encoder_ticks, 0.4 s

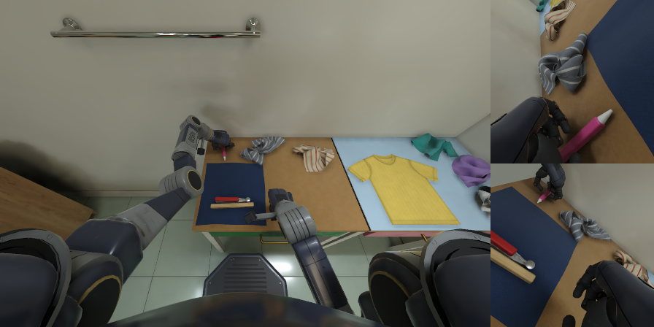R joints -1 -21 -29 131 -25 -77 23, 320 -96 863, 0 0 -100, 100 1 0, 14, tips 17 27 106, 17 68 108, 6 43 74, -10 40 66, -22 39 59. L joints -5 56 30 25 15 -69 -106, 669 115 789, 25 3 -97, -14 99 0, 16, tips 17 -25 106, 17 -69 108, 6 -43 75, -10 -40 66, -22 -39 60. Torso joints 596. Base. Head 0 54. Camera 106 0 1447, 58 0 -82, 0 -100 0
2042,1806,1714,3533,1761,1169,2307,14,17,27,106,17,68,108,6,43,74,-10,40,66,-22,39,59,1986,2691,2390,2330,2217,1268,847,16,17,-25,106,17,-69,108,6,-43,75,-10,-40,66,-22,-39,60,596,0,0,2048,2049,2668

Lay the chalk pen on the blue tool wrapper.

2042,1806,1714,3533,1762,1169,2306,14,17,27,107,17,68,108,6,44,75,-10,39,65,-21,39,59,1995,2695,2390,2295,2220,1295,832,16,17,-25,106,17,-69,108,6,-43,75,-10,-40,67,-21,-39,60,596,0,0,2048,2047,2668
